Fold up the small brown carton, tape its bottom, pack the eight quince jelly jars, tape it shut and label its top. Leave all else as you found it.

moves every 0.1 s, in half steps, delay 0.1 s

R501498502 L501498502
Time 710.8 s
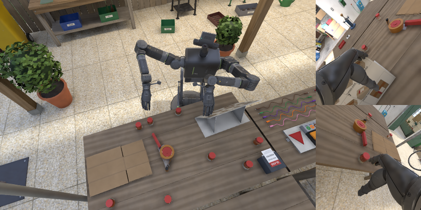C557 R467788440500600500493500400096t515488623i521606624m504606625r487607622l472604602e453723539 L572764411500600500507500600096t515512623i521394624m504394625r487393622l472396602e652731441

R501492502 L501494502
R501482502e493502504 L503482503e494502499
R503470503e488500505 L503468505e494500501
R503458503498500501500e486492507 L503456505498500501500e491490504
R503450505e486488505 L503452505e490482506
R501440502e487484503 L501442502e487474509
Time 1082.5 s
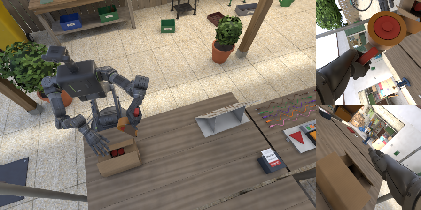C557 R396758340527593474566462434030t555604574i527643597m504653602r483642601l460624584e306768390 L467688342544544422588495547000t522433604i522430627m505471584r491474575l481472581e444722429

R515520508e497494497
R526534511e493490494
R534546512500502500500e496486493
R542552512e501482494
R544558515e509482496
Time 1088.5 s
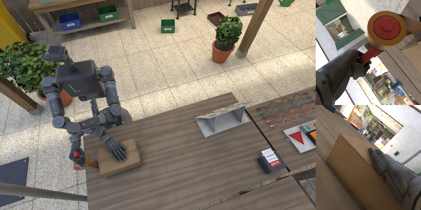C557 R413808344531590469563456436029t554604575i526643597m503653602r482644597l460625583e305767389 L377752312576529442564476573000t522433604i522430627m505471584r491474575l481472581e403762407

Rm502492507
Ri500496505m502491509r501497504 L503496503500500500500
Ri500496504m502491508r501497503 L511496507501500494500
Rm502493507 L518496509504500491500
Ri501497504 L523496508505500489500
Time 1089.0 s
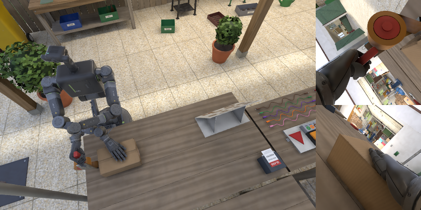C557 R413808343531590469563456436028t553605574i526643598m504653602r483644598l460625583e305767389 L378751312577527442564474573000t522433604i522430627m505471584r491474575l481472581e405761407

Ri500496504 L523494508505500489500
Ri500497503r500497504 L521496507505500489500
Ri500495505 L515494506504502493500t499484482r500500498l503500498
Ri500496504m502493507 L507496504t499484480i499515497m501504492r500499498
Rr500497503 Lt499484480
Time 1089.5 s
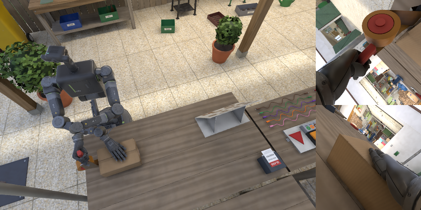C557 R413808343531590469562456436028t553605574i527643597m504653602r483645598l460625583e305767389 L383751313579522442562467571000t521431604i522428627m505470584r492474574l482473581e408761408

Lt499484479m501503491
Rm501494507 Lr500499498
Rt498499502 L501498502502500499500
L503498503503500495500
Rm502494506 L503498503504500491500
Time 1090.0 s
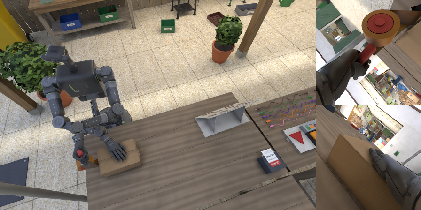C557 R413808343531590469562456436029t552605574i527643597m504654602r483645597l460625583e305767389 L383751314579522443561466571000t521430601i522426627m505470583r492473573l482473580e408761408

Rt499499502 Lt500485480i499516497
Rt500499502 L504496501t500485479
Ri500497504 Lm501503491
Lt500486479
Rt499499502m501493507 Li500517497
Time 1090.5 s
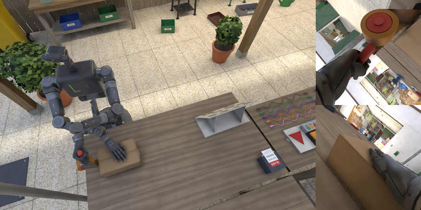C557 R413808343531590469563456436029t553605574i527644597m505654602r483645597l460625583e305767389 L383751314579521443561464571000t521429598i521425627m505469582r492473573l483473580e408760408

Ri500498502r499497504 L503492503501502494500t499486479
L504484501502506490500
L502470499505512487500
Ri500496503 L504458499506518483500
L507448498509522482500t500487480
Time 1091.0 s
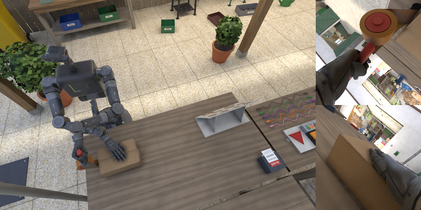C557 R413808343531590469563456436029t552604574i527644597m504653602r483645597l460625583e305767389 L383746313576518438563460566000t520428595i521425626m506469581r493473573l483473581e409758407

Ri500496504 L513446499506524483500t500487479
Ri500497503r499496504 L524450502504520493500m500503492
Ri500498503 L543466510498512510500t500488480
Ri500497504r499497503 L556478516494506523500
L563494520490502531500t500489481
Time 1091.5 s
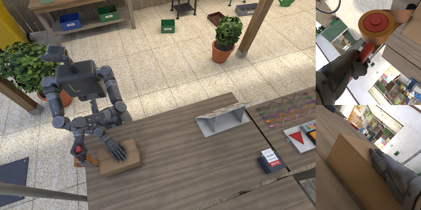C557 R413808343531590469563456436029t552604574i527643597m504653602r482645597l460625583e305767389 L388737314567521429574467559000t520427591i521424626m505468580r493474573l483473581e417756410

L559504519490502531500
Rt500500501 L557506518491502529500
L557506518494502523500
Rt499500501 L555506518496502517500m500503493
L555506518497500514500m500503492
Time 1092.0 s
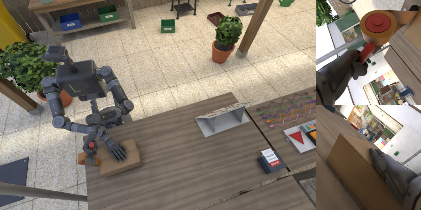C557 R413808344531590469563456436028t553605574i527643597m504653602r482645597l460625583e305767389 L401739318560531426579491560000t521428589i522426626m505468580r493473572l483473581e427764418

Rt497500501 L555510518498500510500t499489485
Rt499499501m501493508 L555512518498500508500m501503492
Rr500496504 L551516517498502510500i500515498
Rt500500501m502493508 L551518517498502510500
Ri500496505 L551518517498500510500
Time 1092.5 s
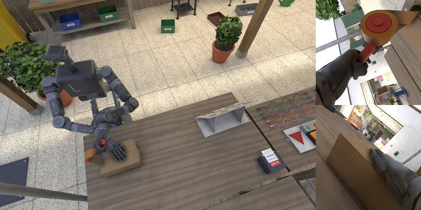C557 R413808344531590469563456436029t551605575i527644596m504654601r482645597l460625583e305767389 L414741322556536425580502560000t521428588i522426626m505468579r492473572l482473580e435769426

L551520517498500510500
Rt499500500 L550520514498500510500
R496516501t500499500 L548520514498500510500
L542518512496500507500t499489485
Rt502500500 L534516512497500503500t500489483m501503492
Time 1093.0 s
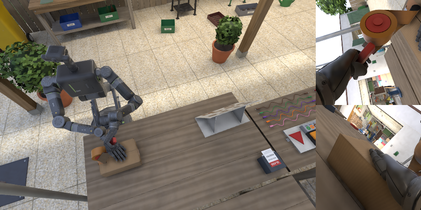C557 R413808343531590468563456436029t550605575i527644597m504654602r482645597l460625583e305767389 L426745325552539424579514560000t521428587i522427626m505468579r492473572l482473580e441772434

Rt501500500i500496504 L524514510500500502500t500490482
L517510506500500500500t501490481m500502492
Rm502493507r500496505 Lt501491481
hold
Rt501500500
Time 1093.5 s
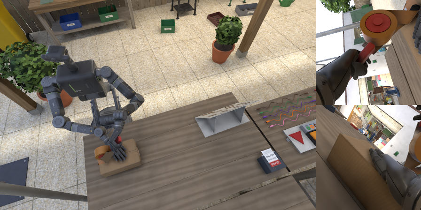C557 R413808343531590469563456436029t551605574i527644596m504654601r482645597l460625583e305767389 L430746327550540423578517560000t521429585i522428626m505467577r493474572l482473580e443773437

Rm502492508
R496514501
R496502501t499500500
R495486503508500508500i500496504
R489468510510500509500t501500500m501493508 Lm500502492
R483456520510500511500t504499500
R474456539512500511500t504499500i500501499m500496504r500500499e480464481
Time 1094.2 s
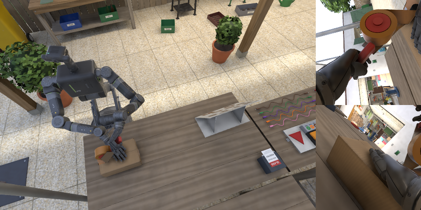C557 R412805344528592472564460434024t552605574i527640600m506649607r482642601l460625583e304763387 L431747326550541424578517560000t521429584i522428626m505467577r493474572l482473580e443773437

R466466555514500512500i500503497m499503496r500503497
R458476562513500514500i500503497m499506493r500503496
R458480564513500514500t501500500m499506494
R456486561511500513500r500501499
R456498555510500511500t499500500m500501499e471494491
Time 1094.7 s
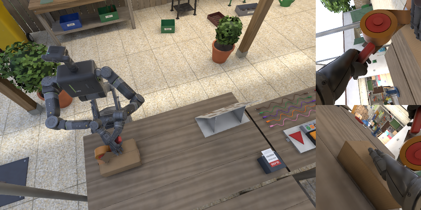C557 R403798358518596481567474431029t556604574i527643597m505653603r482644598l460625583e297759384 L430746327550540424578517560000t521429584i522428626m505467577r493474572l482473580e443773437

R463518540507500506500e476504496
R475536525
R486540513t501500500
R492532508
R495522505r500501499
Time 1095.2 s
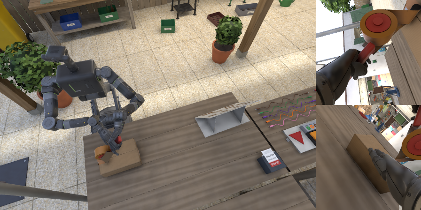C557 R396803365516597484568477430031t556604574i527644595m504656599r482646596l460625583e292762384 L430746327550540423578517560000t521429584i522428626m505467577r493474572l482473580e443773437

R495516503503500503500
hold
Rr500498503
Ri500496505m500494507r500497503
Ri500495506m500494508 L503506503
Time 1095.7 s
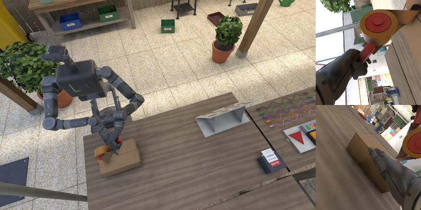C557 R396805366517597483567476430033t556604574i527646593m504658596r482648594l460625583e292763384 L430746327550540424578517560000t521429584i522428626m505467577r493474572l482473580e443773437

Rm500493508r500497503 L517508506503502497500
R497510503i500494507m500493509r500495505 L534512511502500500500
Rm500492510 L551514517503500503500
Ri500493508m500491510 L563518522503500503500
Rm500491511r500496504 L570518523503500503500
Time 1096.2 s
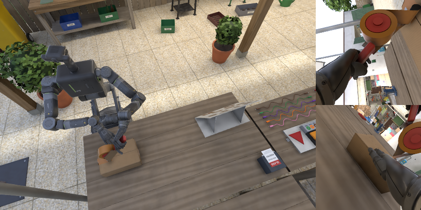C557 R396804366517597482567475430032t556604574i527645595m504657598r482646595l460625583e292763384 L439748329548544424577520560000t521429584i522428626m505467577r493474572l482473580e447773442

Ri500493508m500490511r500495505 L574520524501500504500
Rm500489512r500495505 L575522522501500504500
Ri500493508m500490510r500495506 L577522523501500504500
Rm500489511r501495506 L574522524501500504500
Ri500493507m500488512r501494507 L574522524499500504500
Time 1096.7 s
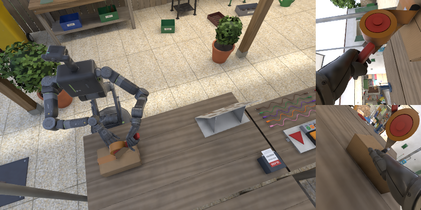C557 R396804365517597482567475430030t556604574i527644597m504655600r482645597l460625583e292763384 L458752335544547424575528560000t521429584i522428626m505467577r493474572l483473580e453772452

Ri500494506r501495506 L574524524499500504500
Ri500494506m500488512r501495506 L574524524499500504500
L574524524499500504500
Ri500494506m500488512r501496505 L572526524499500504500
L569526521500500502500
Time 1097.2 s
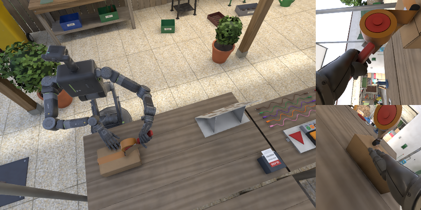C557 R396804365518597481567475430030t556604574i527643597m504654601r482644598l460625583e292763384 L476757341539548422572537559000t521429584i522428626m505467577r493474572l483473580e455772459

Rm500488513 L559522519500500502500
Rr501496504 L548520516
Rm501487513r501497503 L533516510503500497500
Ri500495505m501489511
L504508501
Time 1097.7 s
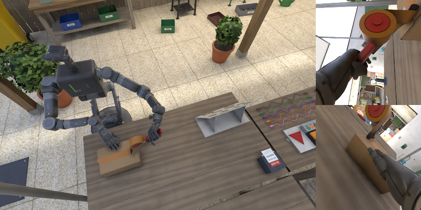C557 R396804365518597481567474430029t556604574i527642598m504654601r482644598l460625583e291763384 L487760344537549421569542559000t521429584i522428626m505467577r493474572l483473580e455772459

Rm500488511
hold
Ri500496505m500487512 L500506500
Rr500497503 L505508503502500492500
Rm500487513 L515508506501500494500
L527512509
Ri500497504 L536512511503500497500
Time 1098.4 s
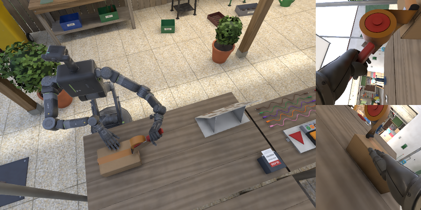C557 R396804365518597481567474431030t556604574i527643598m504654601r482644598l460625583e291763384 L489760345536549421569543558000t521429584i522428626m505467577r493474572l483473580e455772459

Rm501486513r501498503 L542512514503498497500
Ri500495505 L542512514503500497500
Ri500496504m501486514 L538512513501500496500
Ri499493506r500498502 L531512510
Ri500496503 L519502507497498503500t501490482r500500499
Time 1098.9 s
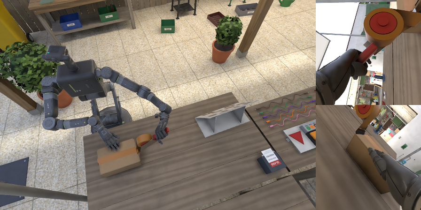C557 R396804365518597481567474430029t556604574i527643598m504654601r482645598l460625583e291763384 L499764348536550421569543559000t521430584i523430626m505467576r492472572l482473580e456770457

Ri500497503 L507510506498498508500t501491481m500502492r500500498
Ri500497503m501486513 L499520504499500512500t502491481r500499498
Ri500496504r501498502 L498522501497500514500r500499498
Ri500497504 L492518498496500516500r500499498
Ri500496504m501485514 L484510496499500514500
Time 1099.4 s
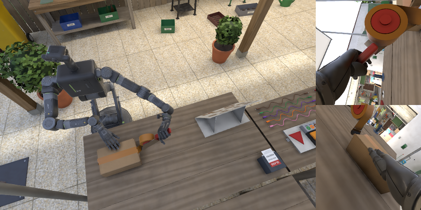C557 R396804365518597481567474431029t556604574i527643597m504654601r482645598l460625583e291763384 L501768348534550420566549558000t521431582i523430626m504466576r492471571l482473580e454773456

Ri500497504 L482500498499500512500
Ri500497503 L484498498
L490498500498500508500
hold
Ri500498503
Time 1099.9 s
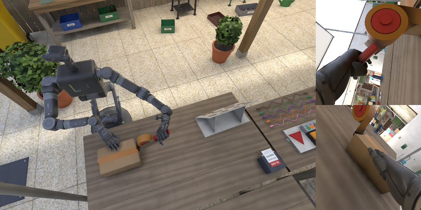C557 R396804365518597481567474431029t556604574i527643597m504654601r483645598l460625583e291763384 L498769348531550419563553557000t521431582i523430626m504466575r492471571l483473580e453775457

hold
hold
Ri500498502m500484515r500499501
hold
L503496505501494506500
Ri500498502 L508494508500488510500
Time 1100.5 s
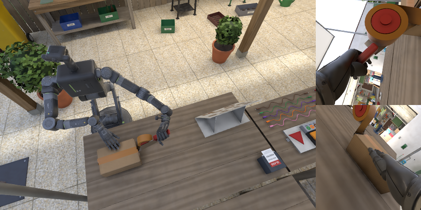C557 R396804365518597481567474431030t556604574i527643597m504654601r482645597l460625583e291763384 L498770348531551419562554557000t521431582i523430626m504466575r492471571l483473580e453775457

Rm501484515 L510494511499482514500
L506494510497480520500
L497496505497484520500e503510521
Rm501483515 L488498499498492518500
L484500498
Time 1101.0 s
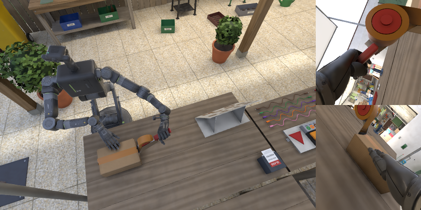C557 R396804366518597481567474431030t556604574i527643597m504654601r482645597l460625583e291763384 L500770349535553423547561564000t521431582i523431625m504466575r492471571l483472580e454777462

Ri500498502 L486498497
Rm501483516 Lm500502493r500499498
hold
Rm502483516
L488502497m500501493r500499498
Ri501498502r501499502 L489510495
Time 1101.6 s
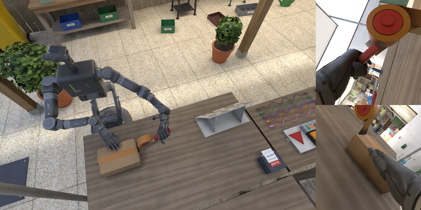C557 R396804366518597481567474430030t556604574i526643597m504654601r482645597l460625583e291763384 L500769349535553423547561564000t521432582i523432625m504466574r492470570l483472580e454777462

Rm502482516 L489518495
L487528495
Rr501497503 L488528497499500506500
Rm502482516r501496503 L488528497
Rr501497503 L489520495
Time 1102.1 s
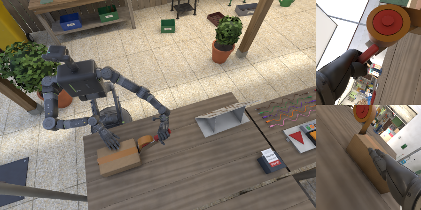C557 R396804365518597481567474430029t556604574i527643597m504654602r483645598l460625583e291763384 L500774349535553423547561563000t521432582i523432625m504466574r492470570l483472580e452780462

Rr500499501 L487512495
hold
Ri500498502m501482516r500499501
hold
Rr500499501
Ri500498503 L481494493500500502500
L473482491503500497500
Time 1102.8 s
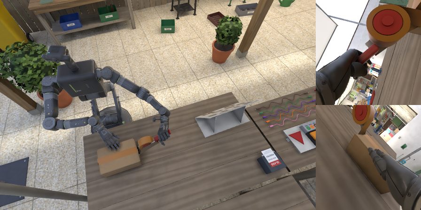C557 R396804365518597481567474430029t556604574i527643597m504654602r483645598l460625583e291763384 L500776349535553423547561563000t521432582i523432625m504466574r492470570l482472580e452780461

Ri500498502 L466474489504500491500
Ri500499502m502482517 L462470489505500487500
L460470488505500487500
Rm502481517 L460466488505500489500e512482509
Ri500496504m502482516 L462468487504500491500m500501493e511482507
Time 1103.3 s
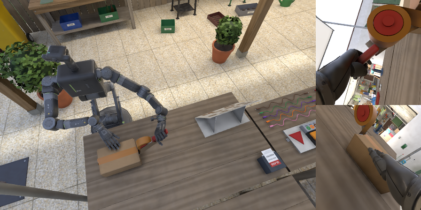C557 R396804366518597481567474430030t556604574i527644597m504654602r483645597l460625583e291763384 L495769348542551425555551566000t521432582i522433625m504466574r492470570l482472580e455777464

Ri500495505 L462468489505500489500e511482505
Ri501499500m502482516r500500501 L460470488505500489500e508486502
Ri501500499 L458470488505500489500m500501493e506486499
Ri501500498r500500499 L458474488505500489500m500501492e505486497
Ri500500498r500501498 L458474488505500487500
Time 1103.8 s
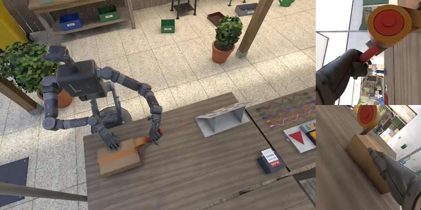C557 R396803365518597481567474430029t556604574i527642599m505653602r483645598l460625583e291763384 L488761346551547428563537568000t521432582i522433625m504466573r492470570l482472580e457772465

Ri500500498r500499500 L460476488505500489500
Ri500500497r500501498 L464480489504500493500
Rm501483515 L469484490503500497500
Ri500498500 L475488494502500500500
Ri500502496r499501497
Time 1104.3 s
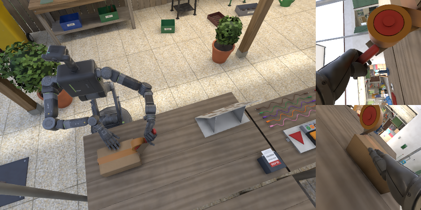C557 R396804365518597481567474431029t556604574i527642596m505653602r483644599l460625583e291763384 L482756344557542430567524570000t521432582i522433625m504466573r492470570l482472580e458769463

Ri500503497m501482515
Ri500501501r499501497
Ri500500502r500501497
Ri500498503r500501497
Ri500499501m501481517r500502496 L496496499498500508500
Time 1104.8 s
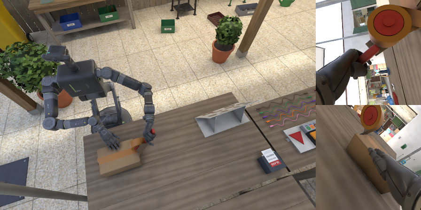C557 R396804365518597481567474431030t556604574i527644596m504654601r482645598l460625583e291763384 L482756344558541430568523570000t521432582i522433625m504466573r492470570l482472580e458769463

Rr499502495 L507488504499500506500
R495512503i500499501r499503494 L525476508501500504500
R498502501r499503494 L540458514502500500500
R500490498i499499502r499504492 L545442517502500499500
R503478497i500500501r500502496 L534428514
